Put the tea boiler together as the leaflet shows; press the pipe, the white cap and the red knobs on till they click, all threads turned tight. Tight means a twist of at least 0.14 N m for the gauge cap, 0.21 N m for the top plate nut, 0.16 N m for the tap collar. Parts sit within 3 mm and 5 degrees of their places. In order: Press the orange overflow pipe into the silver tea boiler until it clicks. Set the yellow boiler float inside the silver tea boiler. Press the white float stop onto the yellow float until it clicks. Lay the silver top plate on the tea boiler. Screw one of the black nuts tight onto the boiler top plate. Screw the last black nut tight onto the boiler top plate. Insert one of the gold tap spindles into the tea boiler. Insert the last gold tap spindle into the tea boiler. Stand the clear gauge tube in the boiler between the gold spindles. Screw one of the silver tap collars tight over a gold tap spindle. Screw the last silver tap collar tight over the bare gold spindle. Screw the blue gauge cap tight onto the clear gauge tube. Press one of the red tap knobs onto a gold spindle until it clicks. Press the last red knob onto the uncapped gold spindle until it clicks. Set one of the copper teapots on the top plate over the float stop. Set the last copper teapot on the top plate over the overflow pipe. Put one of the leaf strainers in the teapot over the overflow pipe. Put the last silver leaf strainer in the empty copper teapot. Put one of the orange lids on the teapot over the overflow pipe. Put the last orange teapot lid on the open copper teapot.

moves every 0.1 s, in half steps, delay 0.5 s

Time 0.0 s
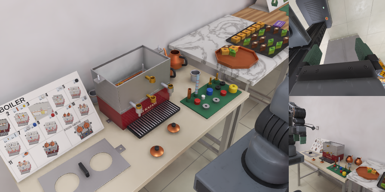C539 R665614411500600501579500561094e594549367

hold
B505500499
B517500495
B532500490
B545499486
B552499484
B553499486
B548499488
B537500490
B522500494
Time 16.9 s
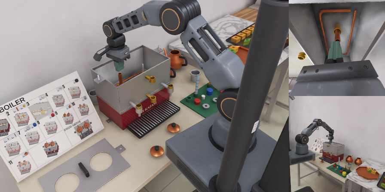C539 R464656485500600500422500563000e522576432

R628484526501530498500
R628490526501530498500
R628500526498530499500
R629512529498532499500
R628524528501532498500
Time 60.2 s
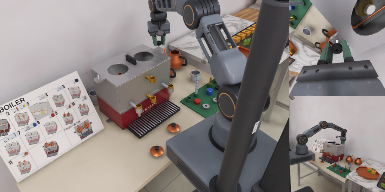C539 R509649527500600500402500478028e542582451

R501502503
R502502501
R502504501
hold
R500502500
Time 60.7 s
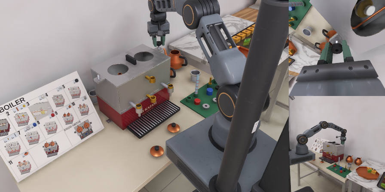C539 R509650527500600500402500478028e542582451

R500504500
R499504502503500499500
R499504502
R499504502
R502506501
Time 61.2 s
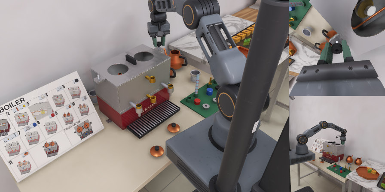C539 R509650527500600500402500478028e542582451

R502506501
R501504503503500499500
R499504502
R500504500
R500504500
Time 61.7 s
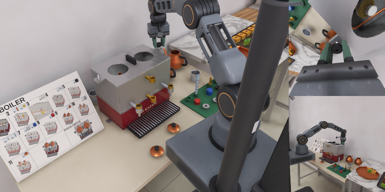C539 R509652527501600501402501478028e541582451

R500504500
hold
R500504500503500499500
R501504503
R502506501
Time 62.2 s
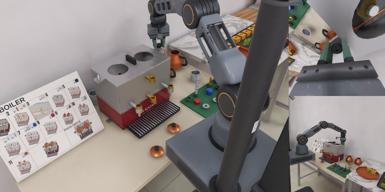C539 R509653527501600502402501479028e541582450

R500508500500500500500
hold
hold
R500508500499500502500
R500506500
R500506500500500500500
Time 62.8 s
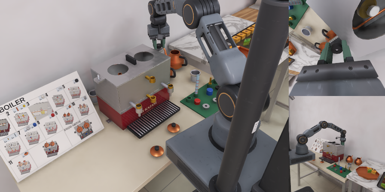C539 R509653527500600503402501478028e541581450

R500500500
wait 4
R500500500497544501500
R500502500495588502500
R500502500496602503500
R500502500499602502500
R502502501499604502500
R502502501500604500500
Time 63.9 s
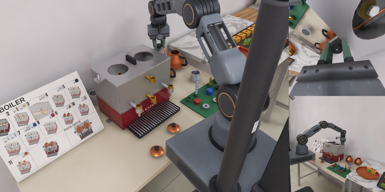C539 R509653527500600502401501483028e542581450

R503502499502604501500
R503502499502602501500
R503500499502602501500
R503500499502604501500
R504502497503604499500
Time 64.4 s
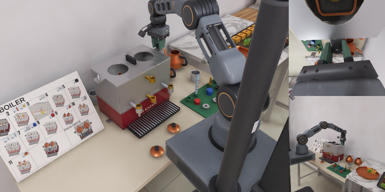C539 R509653527501600500430501572028e541583451

R504502497501604498500
R504500497501604498500
R502500496501604498500
R502500496501602498500
R502500496501602498500
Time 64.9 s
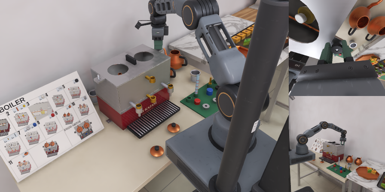C539 R509653527500600499521501598028e541583451

R503500495501604498500
R503500495501604498500
R503500495501604498500
R500500496499604497500
R500500496499602497500
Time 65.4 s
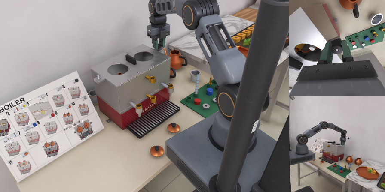C539 R509653527499600500593501537028e542583451

R500500496499602497500
R500500496499604497500
R500500496499604497500
R499500497498602499500
R499500497500602500500
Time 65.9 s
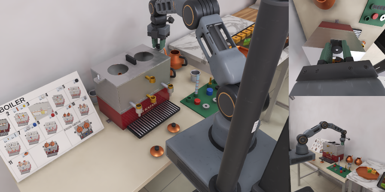C539 R509653527499600500582501442028e542582451

R499500497500604500500
R499500497500604500500
R498500499500604500500
R498500499500596500500
R498500499500560500500
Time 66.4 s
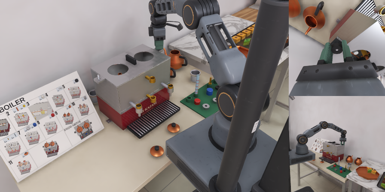C539 R509653527500600500497500400028e542582451

hold
hold
hold
R498500499500500500510
hold
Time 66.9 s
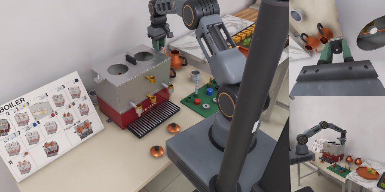C539 R509653527500600500419500442028e542582451

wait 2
R500500500
hold
R502500501500474500500
R501498498498426499500
R501498498498394499500
R500500500500384500500
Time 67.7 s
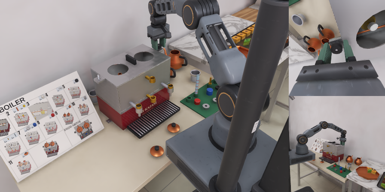C539 R509653527500600500417500445038e541582451

R500500500500382500500
R500500500498382499500
R500500500497384501500
R502500501497384501500
R502500501500382500500
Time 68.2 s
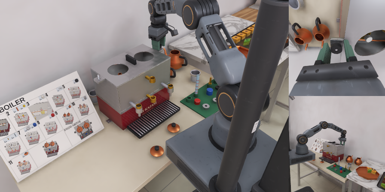C539 R509653527500600499451500413038e541582451

R500500500500382500500
R498500499497384501500
R500500500497384501500
R502500501500382500500
R500498500500382500500
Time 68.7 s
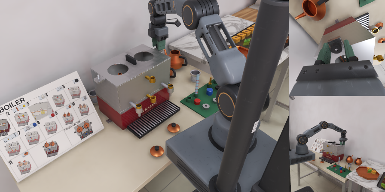C539 R509653527500600499557499418038e541583451

R498500499498384499500
R500500500498384499500
R500500500499382502500
R500500500499382502500
R500500500498384499500
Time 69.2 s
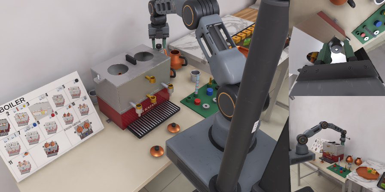C539 R509653527500600500599500516038e541582451

R500500500498384499500
R500500500500382500500
R502500501499382502500
R500500500498384499500
R500500500498384499500
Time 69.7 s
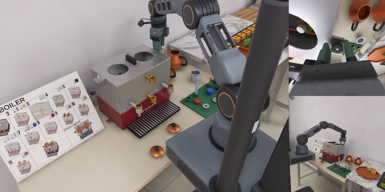C539 R509653527500600500529500596038e541582451

R500500500500410500500
R500500500500456500500
hold
R500500500
hold
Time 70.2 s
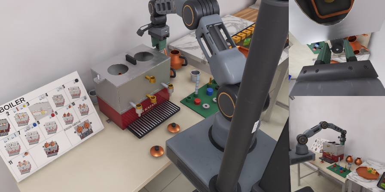C539 R509653527501600500427501568038e541583451

R500500500499500502461
R500500500
hold
hold
hold
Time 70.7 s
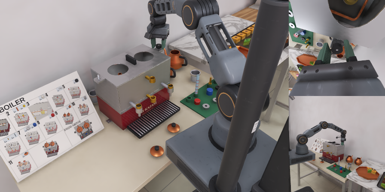C539 R509653527501600500405501533038e541583451

hold
R501500498501526498500
R503498499501570498500
R503498499500598500500
R503498499501608498500
